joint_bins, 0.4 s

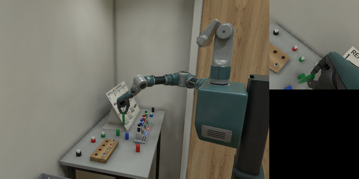R joints 87 51 -86 108 62 -65 48, 582 -120 179, -1 0 -100, 97 25 -1, 3, tips 16 34 124, 16 58 126, 6 45 63, -10 42 56, -22 41 51. Torso joints 677. Base. Camera 1 799 617, 46 -85 -26, -88 -48 1

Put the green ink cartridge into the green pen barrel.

134 172 130 132 155 138 85 0 128 128 128 128 128 128 128 128 128 128 129 127 128 129 127 125 128 128 128
